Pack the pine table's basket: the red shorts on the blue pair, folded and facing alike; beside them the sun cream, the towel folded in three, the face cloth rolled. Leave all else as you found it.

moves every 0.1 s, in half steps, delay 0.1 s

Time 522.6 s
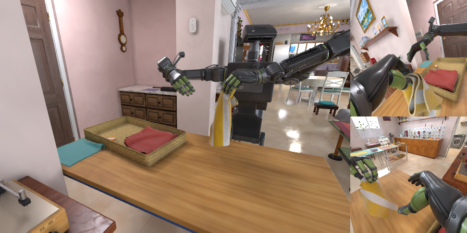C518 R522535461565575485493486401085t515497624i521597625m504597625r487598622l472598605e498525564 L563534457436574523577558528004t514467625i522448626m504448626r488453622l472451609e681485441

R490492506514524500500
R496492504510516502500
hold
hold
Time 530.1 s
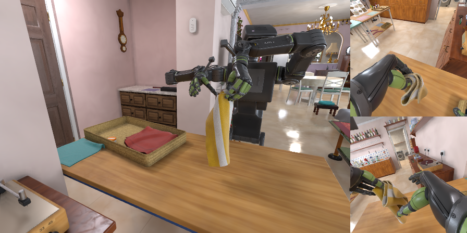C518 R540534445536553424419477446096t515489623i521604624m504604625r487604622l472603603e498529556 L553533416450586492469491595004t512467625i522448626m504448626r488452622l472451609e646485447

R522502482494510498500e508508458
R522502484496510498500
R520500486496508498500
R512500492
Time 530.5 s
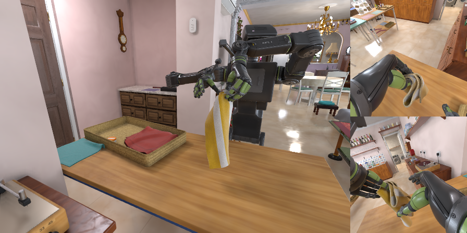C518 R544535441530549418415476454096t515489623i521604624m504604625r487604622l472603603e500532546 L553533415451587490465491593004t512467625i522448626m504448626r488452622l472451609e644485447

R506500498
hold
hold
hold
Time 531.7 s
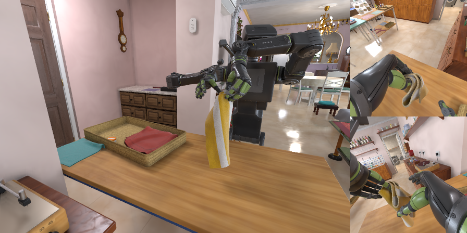C518 R545535439529548418414476455096t515489623i521604624m504604625r487604622l472603603e501533544 L553534416451587490465491593004t512467625i522448626m504448626r488452622l472451609e644485447

hold
hold
hold
hold
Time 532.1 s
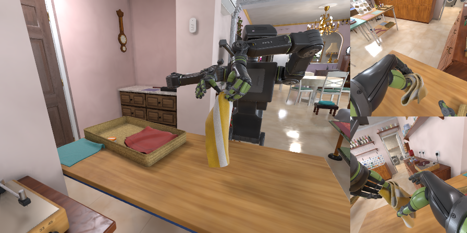C518 R545535439529548418414476455096t515489623i521604624m504604625r487604622l472603603e501533544 L553534416451587490465491593004t512467625i522448626m504448626r488452622l472451609e644485447

hold
hold
hold
hold
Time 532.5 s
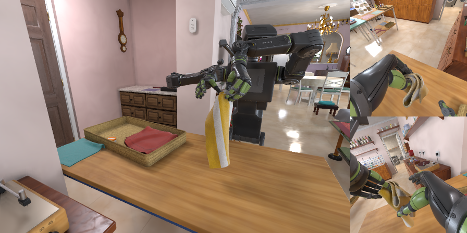C518 R545535439529548417414476455096t515489623i521604624m504604625r487604622l472603603e501533544 L553534416451587490465491593004t512467625i522448626m504448626r488452622l472451609e644485447

hold
hold
hold
hold
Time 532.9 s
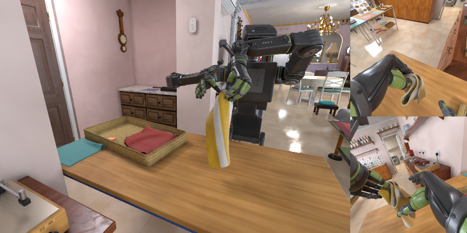C518 R545535439529548417414476455096t515489623i521604624m504604625r487604622l472603603e501533544 L553534416451587490465491593004t512467625i522448626m504448626r488452622l472451609e644485447

hold
hold
hold
hold
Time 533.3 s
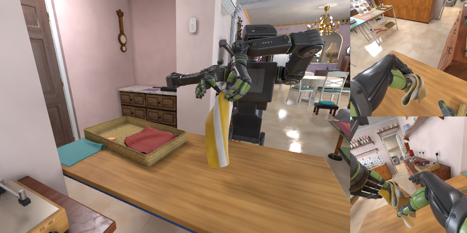C518 R545535439529548417414476455096t515489623i521604624m504604625r487604622l472603603e501533544 L553534416451587490465491593004t512467625i522448626m504448626r488452622l472451609e644485447

hold
hold
hold
hold
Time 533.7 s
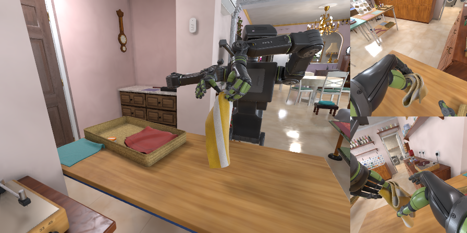C518 R545535439529548417414476455096t515489623i521604624m504604625r487604622l472603603e501533544 L553534416451587490465491593004t512467625i522448626m504448626r488452622l472451609e644485447

hold
hold
hold
hold
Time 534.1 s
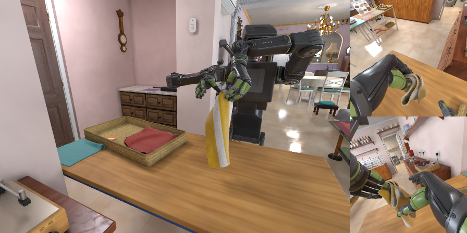C518 R545535439529548418414476455096t515489623i521604624m504604625r487604622l472603603e501533544 L553534416451587490465491593004t512467625i522448626m504448626r488452622l472451609e644485447

hold
hold
hold
hold
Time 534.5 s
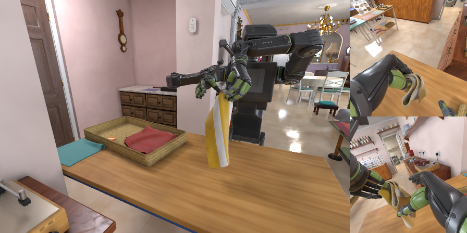C518 R545535439529548417414476455096t515489623i521604624m504604625r487604622l472603603e501533544 L553534416451587490465491593004t512467625i522448626m504448626r488452622l472451609e644485447

hold
hold
hold
hold
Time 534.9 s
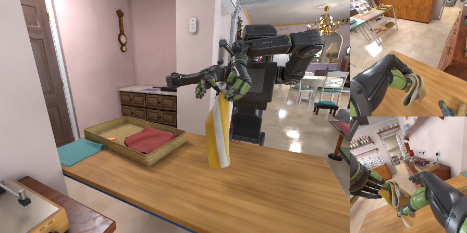C518 R545535439529548418414476455096t515489623i521604624m504604625r487604622l472603603e501533544 L553534416451587490465491593004t512467625i522448626m504448626r488452622l472451609e644485447

hold
hold
hold
hold
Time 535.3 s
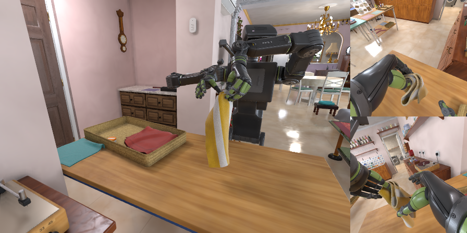C518 R545535439529548418414476455096t515489623i521604624m504604625r487604622l472603603e501533544 L553534416451587490465491593004t512467625i522448626m504448626r488452622l472451609e644485447

hold
hold
hold
hold
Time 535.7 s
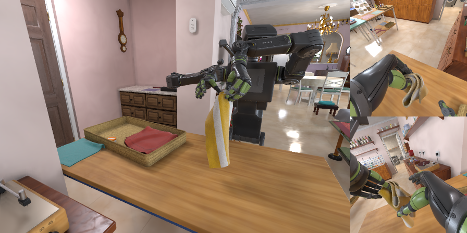C518 R545535439529548418414476455096t515489623i521604624m504604625r487604622l472603603e501533544 L553534416451587490465491593004t512467625i522448626m504448626r488452622l472451609e644485447

hold
hold
hold
hold
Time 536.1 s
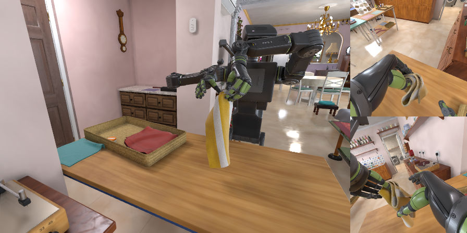C518 R545535439529548418414476455096t515489623i521604624m504604625r487604622l472603603e501533544 L553534416451587490465491593004t512467625i522448626m504448626r488452622l472451609e644485447

hold
hold
hold
hold
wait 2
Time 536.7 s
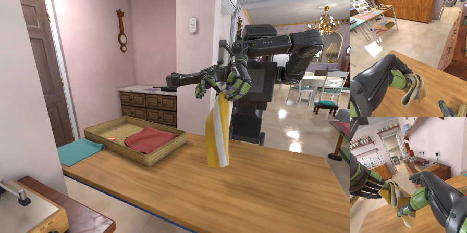C518 R545535439529548418414476455096t515489623i521604624m504604625r487604622l472603603e501533544 L553534416451587490465491593004t512467625i522448626m504448626r488452622l472451609e644485447

hold
hold
R508510492
R512522484500502502500
R514528480
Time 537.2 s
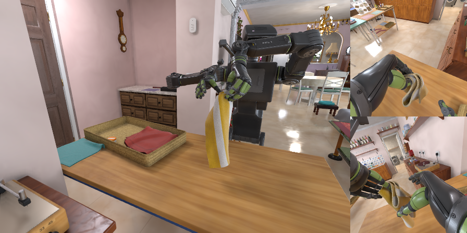C518 R545536439529548417414476455096t515489623i521604624m504604625r487604622l472603603e501533543 L553533416451587490465491593004t512467625i522448626m504448626r488452622l472451609e644485447

R514526480
R512522478
R510516476
R510512476
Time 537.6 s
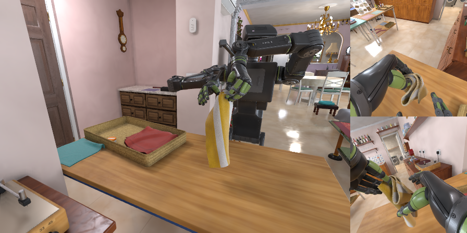C518 R548542434528549417413476456096t515489623i521604624m504604625r487604622l472603603e503538538 L553534415451587490465491593004t512467625i522448626m504448626r488452622l472451609e644485447

R510510476
R510512476e508502478
R508512478
R506504486
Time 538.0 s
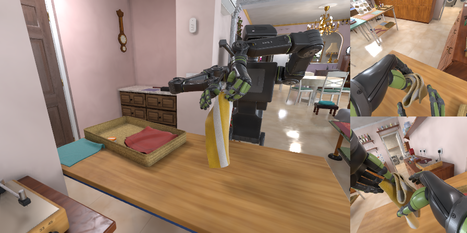C518 R549546428528549417414476456096t515489623i521604624m504604625r487604622l472603603e505539533 L553534416451587490465491593004t512467625i522448626m504448626r488452622l472451609e644485448

hold
hold
hold
hold
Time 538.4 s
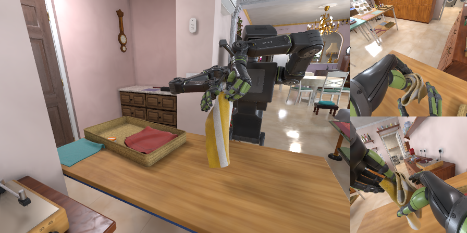C518 R549547426528549417413476456096t515489623i521604624m504604625r487604622l472603603e506540532 L553533416451587490465491593004t512467625i522448626m504448626r488452622l472451609e644485448

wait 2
Rt500508501i500492501m500495500r500496499l500498501
hold
Ri500493501m500495500r500496500
Rt500504500i500495500m500495500r500494500
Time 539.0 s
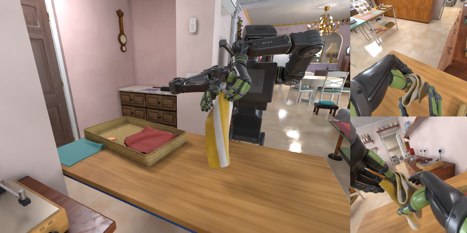C518 R549547426528549417413476456089t515495624i521597625m504601625r487601621l472602603e506540532 L553534416451587490465491593004t512467625i522448626m504448626r488452622l472451609e644485448

Rt500504500i500496500m500495500
Rt500504500i500496500m500495500r500495500l500503499
Rt500504500i500496500m500495500r500495500
Rt500505500i500496500m500495500r500495500
